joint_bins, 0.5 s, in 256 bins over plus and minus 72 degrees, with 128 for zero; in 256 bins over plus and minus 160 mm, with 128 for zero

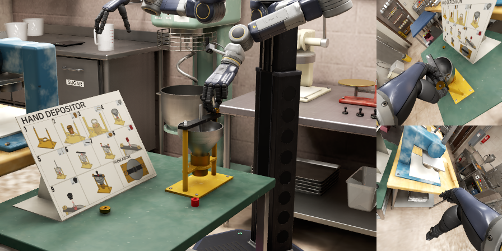R joints 61 96 -62 108 77 -89 45, 483 -239 1197, 0 0 -100, 100 0 0, 96, tips 15 -12 123, 21 106 124, 4 106 125, -13 107 122, -28 104 102. L joints 92 103 -111 129 47 -52 80, 375 360 1007, 0 -1 -100, -91 -41 1, 18, tips 22 -32 123, 25 -64 124, 4 -64 124, -10 -43 56, -22 -41 51. Torso joints 644. Base. Camera 1233 1873 1419, -44 -86 -26, -89 45 0

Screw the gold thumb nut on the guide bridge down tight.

128 128 128 127 128 128 128 255 128 128 128 128 128 128 128 128 128 128 128 128 128 128 128 136 129 128 124 143 149 89 11 126 131 130 128 126 129 129 126 130 128 128 128 128 128 128 126 128 128 128
